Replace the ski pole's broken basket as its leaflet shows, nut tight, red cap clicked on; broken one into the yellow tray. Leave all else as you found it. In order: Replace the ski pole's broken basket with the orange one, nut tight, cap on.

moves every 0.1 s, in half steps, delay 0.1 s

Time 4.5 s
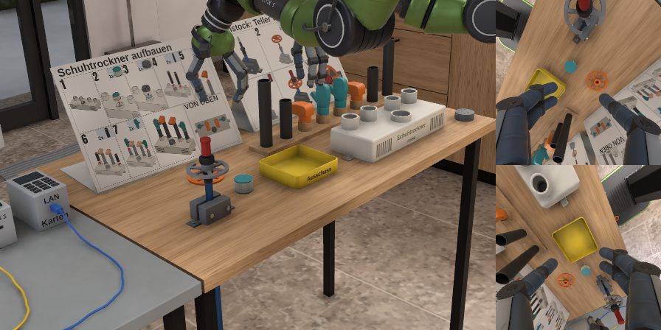C524 R524613620502600493535493407061t500460646i512539647m488539647e610573580 L476616602508600498403508524061t500540645i512461647m488461647e537563529

B514514565
B515515570
B516515571
B515514569
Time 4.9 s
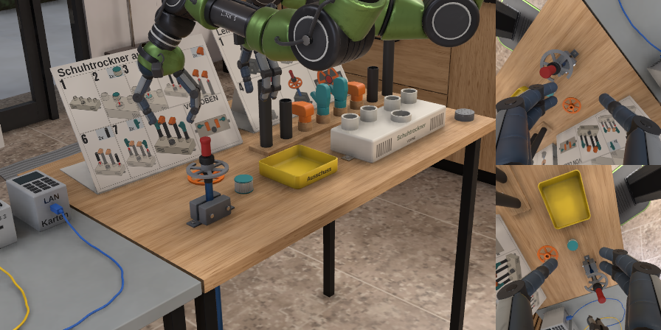C524 R495613599504600494553493415061t500460646i512539647m488539647e590573577 L452616572509600500400509504061t500540645i512461647m488461647e528563513

B514513563
B512511554
B509508542
B506505528
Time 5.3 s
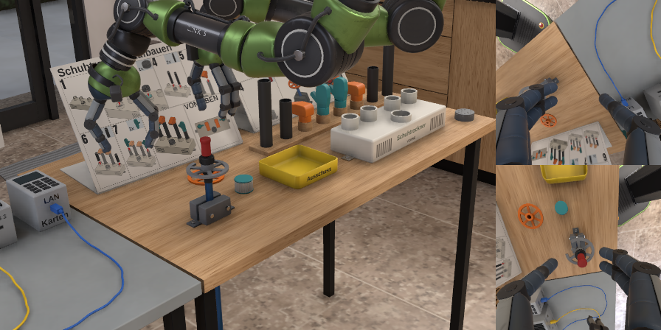C524 R475613575505600495567493426061t500460646i512539647m488539647e571573571 L437616541509600501401509487061t500540645i512461647m488461647e522563496

B503502513
hold
hold
hold
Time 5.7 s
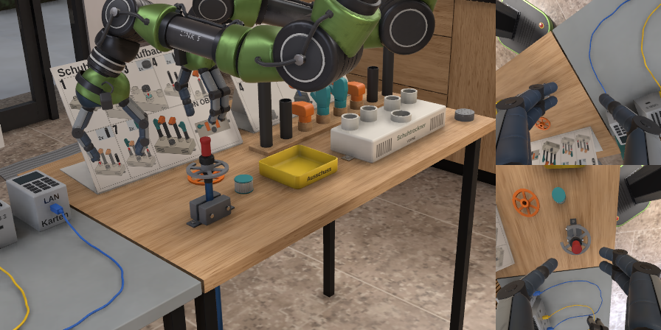C524 R471613570505600495570493429061t500460646i512539647m488539647e566573568 L435616535508600502402509483061t500540645i512461647m488461647e521563491

hold
hold
hold
hold
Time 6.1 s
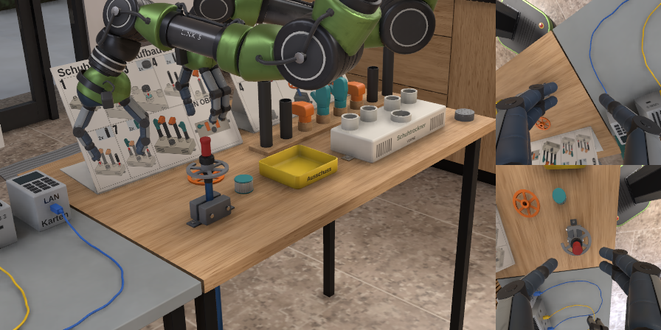C524 R471613571505600495570493429061t500460646i512539647m488539647e566573569 L435616535508600501402509483061t500540645i512461647m488461647e521563491

hold
hold
R500520498t500508500i500492500m500492500
R498542498t500512500i500488500m500488500
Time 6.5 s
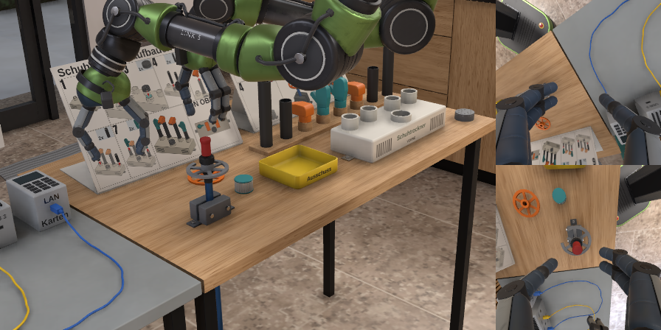C524 R471613571505600495570493429061t500460646i512539647m488539647e566573569 L435616535508600501402508483061t500540645i512461647m488461647e521563491

R496562497t500508500i500492500m500492500
R498568498t500511497i500492498m500492498
R500562498t500503500i500497500m500497500
R502550498t500511497i500492498m500492498
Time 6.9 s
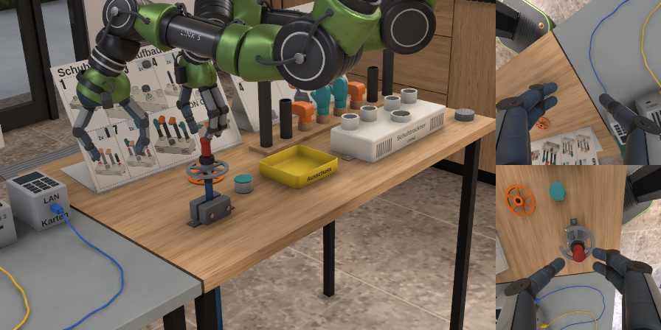C524 R471623571505600495570493429037t500473645i512527646m488527646e566573569 L435616535508600501402509483061t500540645i512461647m488461647e521563491

R502530498t500520493i500484496m500484496
Rt500498501i500500501m500500501
hold
Rt500486504
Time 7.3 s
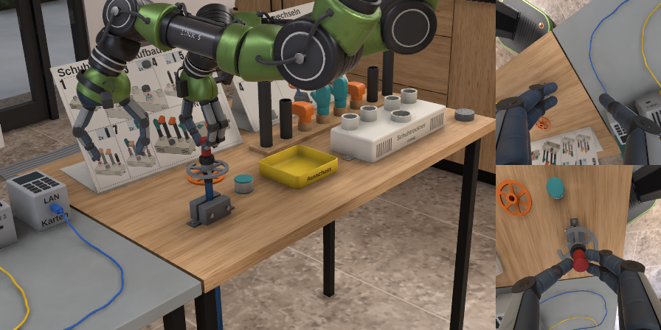C524 R471628570505600495570493429022t500481643i512520645m488520645e567573569 L435616535508600501402509483061t500540645i512461647m488461647e521563491

Rt500494502
Rt500498500
R502498500t500506500i500495500m500495500 Lt500492500i500508500m500508500
R502498502 L502498500500498500500t500488500i500512500m500512500
Ri500495500m500495500 Lt500492500i500508500m500508500
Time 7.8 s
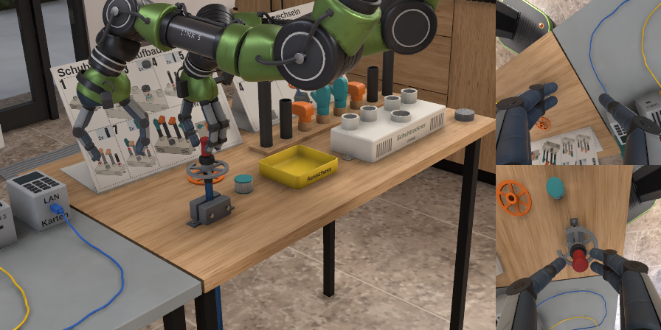C524 R471628570505600495570493429034t500473646i512524647m488524647e567573569 L435616535508600501402509483058t500538645i512462647m488462647e521563491

Rt500506500i500495500m500495500 L502498500500500500500t500496499i500504499m500504499
Rt500505500i500495500m500495500 Lt500498500i500503500m500503500
Rt500506500i500495500m500495500 Lt500496499i500504499m500504499
Rt500506500i500495500m500495500 Lt500490498i500508499m500508499
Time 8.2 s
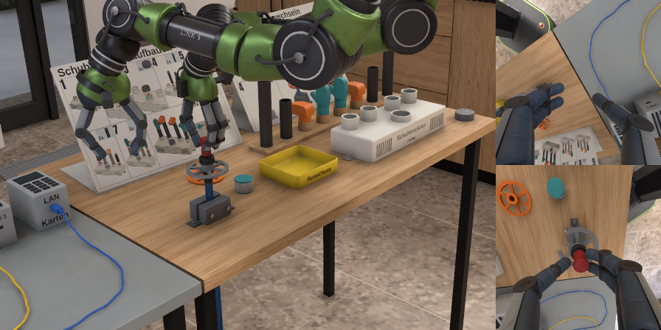C524 R471628571505600495570493429020t500481646i512518647m488518647e567573569 L435616535509600501402509483041t500529645i512471646m488471646e521563491

Rt500506500i500494500m500495500 Lt500499500i500501500m500501500
Rt500506500i500499500m500494500 Lt500494499i500505499m500505499
Rt500503499i500497499m500497499 Lt500504502i500498501m500498501
R502500500t500509496i500492497m500493497
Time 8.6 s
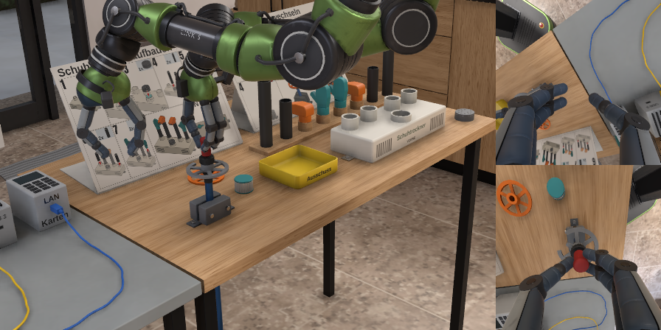C524 R471628571505600495570493429011t500486647i512515648m488513648e567573569 L435616535509600501402509483029t500523644i512477646m488477646e521563491

Rt500512494i500489496m500491496
hold
Ri500488496m500491497
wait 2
R504490499
R502476500
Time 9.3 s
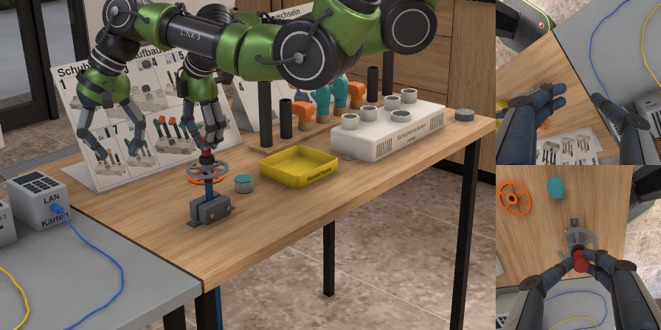C524 R471628571505600495570493429008t500487645i512514647m488512647e567573569 L435616535509600501402509483035t500527646i512474647m488474647e521563491

R502462500t500513495m500491496
R502450500t500514494i500488495m500490496
R512446500
R526438502500498500500t500511496i500490496m500492497
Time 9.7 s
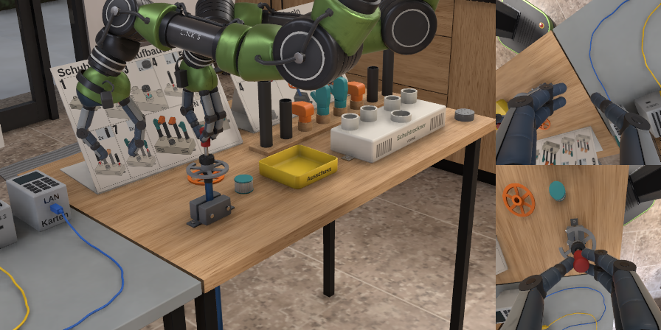C524 R471622571505600495570493429008t500487645i512513647m488512647e567573569 L435616535509600501402509483035t500527646i512474647m488474647e521563491

R556446506500496498500 L509500507500502500500
R590468508500492498500t500512495i500489496 L524500519500506500500
R617500512500490498500t500514494i500488495m500491496 L545500540500512500500
R629526513500488500500t500516493i500486494m500489495 L565502559500518500500
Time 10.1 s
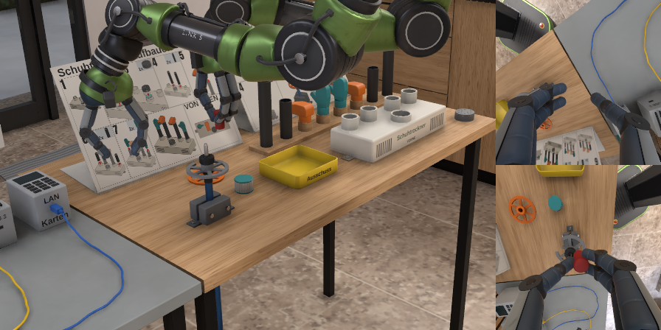C524 R481615572505600495572493431008t500487645i512513647m488512647e573575569 L437616537509600501402509485035t500527646i512474647m488474647e522563492

R625550513500490500500 L581502574500522500500
R613574513500490500500t500511495i500489495m500493497 L588504581500524500500
R595594511500492500500 L589506585500524500500
R582610507500494498500i500490496 L589508585502524500500
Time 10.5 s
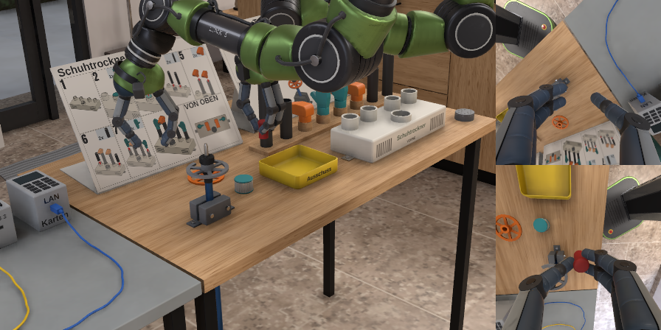C524 R502624574505600495576493435008t500488645i512513647m488512646e595577571 L450617550509600500400509498035t500527646i512474647m488474647e528565494

R568618505500494498500i500489496 L587506584502524500500
R554620503 L586506580502524500500
R540608503500496502500t500513495i500488495m500491496 L575506569500520500500
R524588501t500514494i500486495m500490496 L558510550500516498500
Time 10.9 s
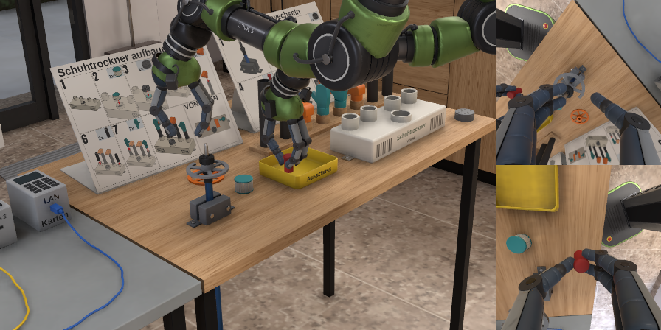C524 R512644576506600496578492438008t500488645i512514647m488512646e608576572 L465618565508600499401508512035t500527646i512474647m488474647e534566497

R512558500t500515493i500485494m500488495 L538510531500510498500
R504530499
Rt500511496i500489496m500492497
R500502498 L502500498
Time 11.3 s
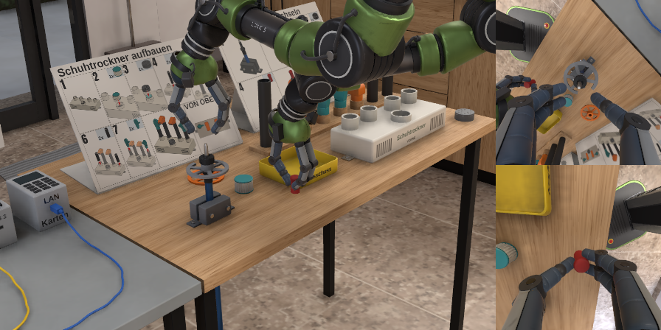C524 R515654576506600495579493438007t500488645i512514647m488512646e609575572 L471620570509600498402509517035t500527646i512474647m488474647e536566500

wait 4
R500498498
hold
L500498498
R500498498
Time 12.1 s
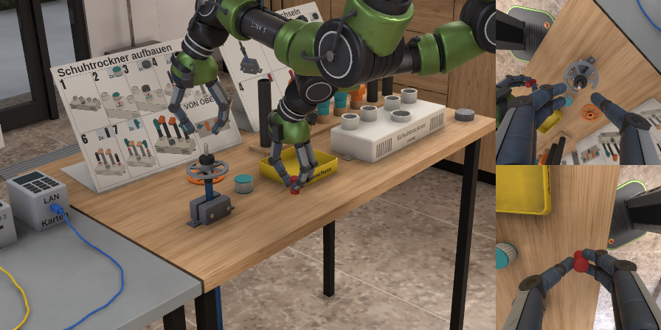C524 R514654576505600496578493438008t500487645i512514647m488512646e609575572 L471620570509600498402509517035t500527646i512474647m488474647e536566500

L500498498
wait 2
R501512496502500498500 L501522496
R499526496505500497500 L503546496
R499536496505500495500 L503564496
R500536498 L500568498
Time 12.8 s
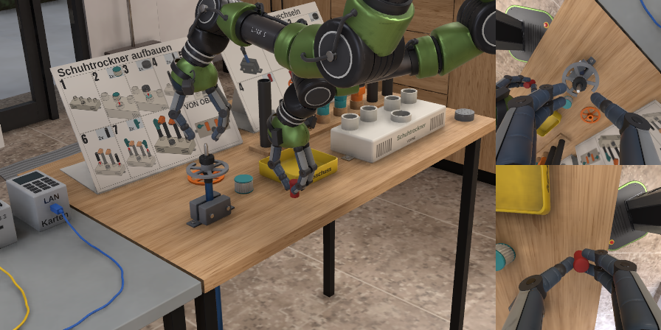C524 R514657576507600497578493438008t500487645i512514647m488512646e608576572 L471625570509600498402509517035t500527646i512474647m488474647e536566499

R502532498 L500562498
R502526498 L502552498
R502516498 L502532498
hold
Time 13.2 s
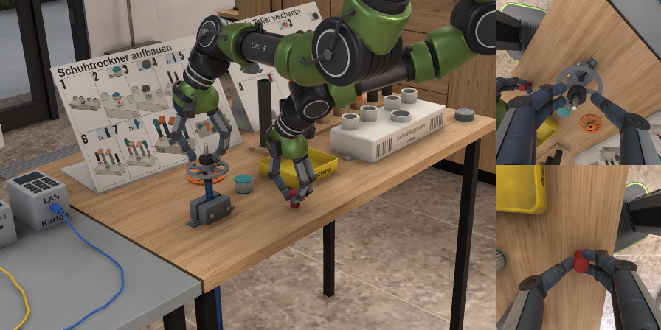C524 R514663576508600498578492438008t500487645i512514647m488512646e605576572 L471635570509600498402509517035t500527646i512474647m488474647e536566500

R502502498
L502500498
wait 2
R500498498500498500500t500506498i500494498m500496499 Lt500495500i500505500m500505500
Rt500499500i500499500m500499500 L502498498500498500500
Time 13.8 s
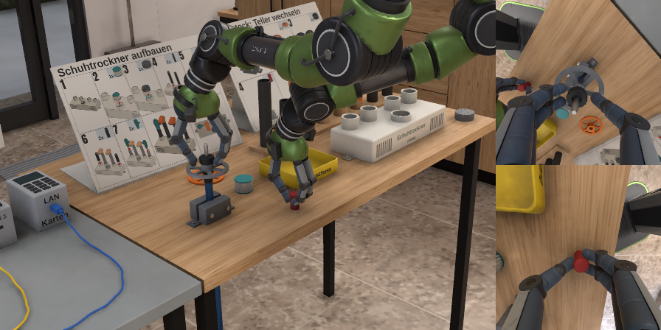C524 R514663576508600498578492438008t500487645i512514647m488512646e604576572 L471636570509600498402509517035t500527646i512474647m488474647e536566500

Rt500499500i500501500m500501500 Lt500495500i500505500m500505500
Rt500498500i500503500m500503500 L502498498500500500500t500495500i500505500m500505500
R502500498502502500500t500497500i500504500m500504500 Lt500495500i500505500m500505500
Rt500492500i500508500m500508500 Lt500499500i500505500m500505500
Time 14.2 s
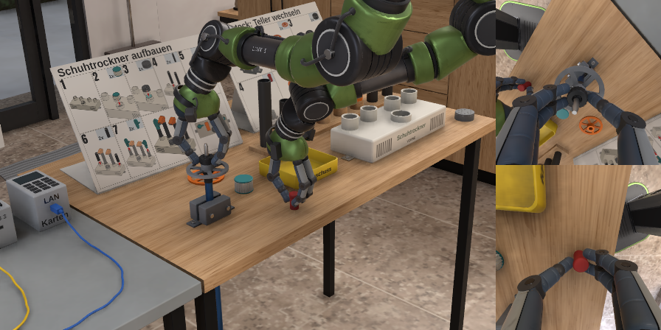C524 R514663576508600498579492439012t500485646i512516647m488513647e604576572 L471636570509600498402509517024t500521646i512480647m488480647e536565500

Rt500488500i500510499m500512500 Lt500492497i500505498m500506498
R502498500500500500500t500491500 Lt500478489i500516493m500517493
Rm500506500 Lt500466480i500526487m500526487
R500496500i500501500 L500498498502492502500t500463478i500528486m500529486
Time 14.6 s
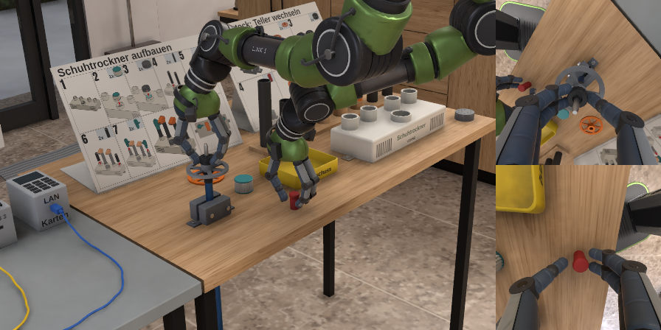C524 R514663576508600498578493438033t500475646i512525647m488524647e604576572 L471636570509600498402509517020t500519645i512483646m488482647e536566500

R502480498 L503498496502450500500t500465479i500528486m500529486
R502460498 L503496496500402500500
R503440496 L503496494500368500500
R500430498 L505496497500354502500t500466480
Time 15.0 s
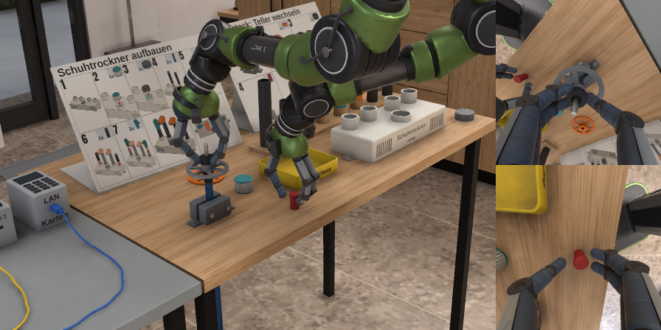C524 R514661576508600498578493438036t500473646i512526647m488526647e605576572 L471637570509600501401509493018t500518644i512483646m488482646e535564502

R500432498 L505496497500350502500
R502442498 L505496497498348500500
R502464498 L505496497498348500500
L504496499498348500500
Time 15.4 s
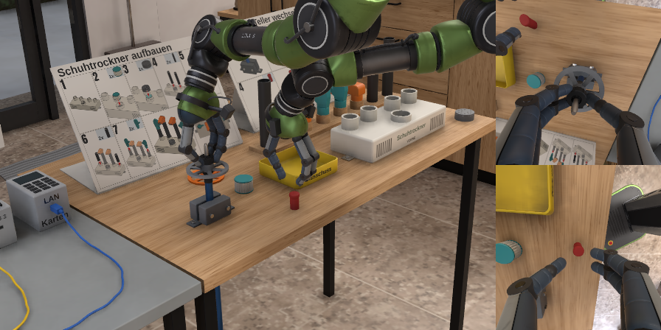C524 R514649576508600498578493438036t500473646i512526647m488526647e608576572 L471637569505600508441510420018t500518644i512483646m488483646e528557512

R500494500 L504496499498348500500
L504496499500348498500
L504496501500348498500
L504496501500348498500
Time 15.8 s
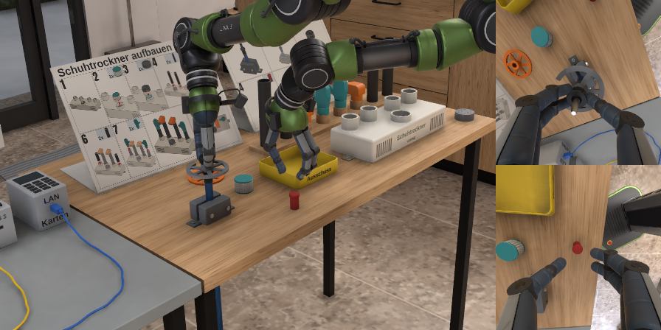C524 R514647576508600498578493438036t500473646i512526647m488526647e608575572 L472636569497600509526510404018t500518644i512483646m488483646e519546519

L502496500500346498500
L502496502502346498500
L500496502502348498500
L500496502502348498500
